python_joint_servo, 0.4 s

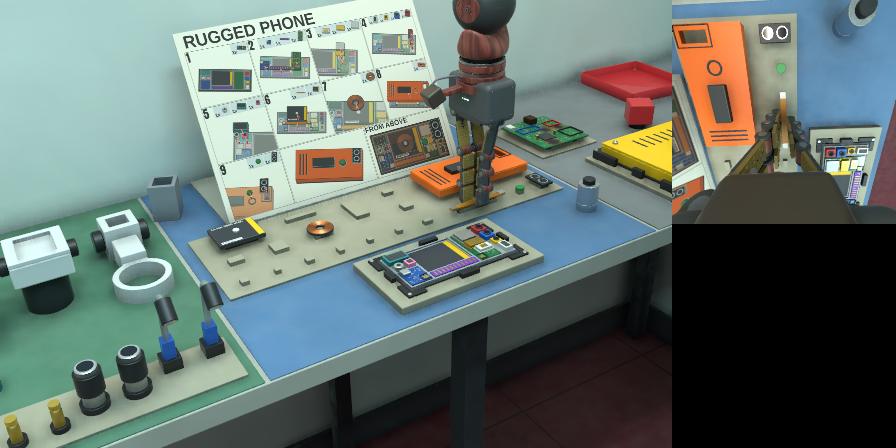R joints -27 34 26 99 0 20 110, 501 242 28, 0 0 -100, -99 -12 0, 9. Torso joints 256. Camera -375 778 545, 83 -29 -48, -36 -93 -6
arm.servo_j([-0.473, 0.595, 0.462, 1.727, -0.004, 0.354, 1.926])
arm.gripper.move(0.009)
torso.move(0.256)

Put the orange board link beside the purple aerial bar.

arm.servo_j([-0.559, 0.531, 0.475, 1.787, -0.032, 0.333, 2.039])
